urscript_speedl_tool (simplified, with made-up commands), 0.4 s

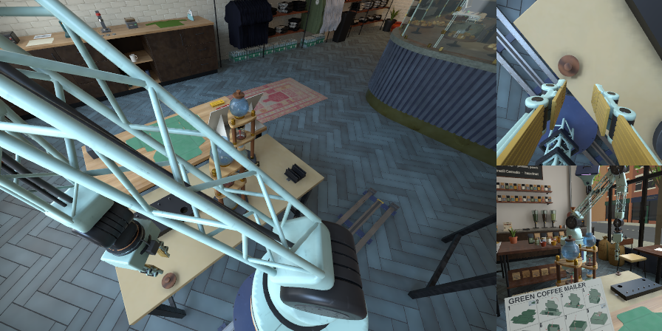R -325 740 182, 1 100 0, 15 -1 99, 44. Base. Camera 1661, 0 75 66, 100 0 0

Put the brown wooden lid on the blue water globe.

speedl(in_tool([0.026, -0.062, 0.210, 0.00, 0.00, 0.00]), a=5)
rq_move(192)
set_base([0.000, 0.000, 0.000])
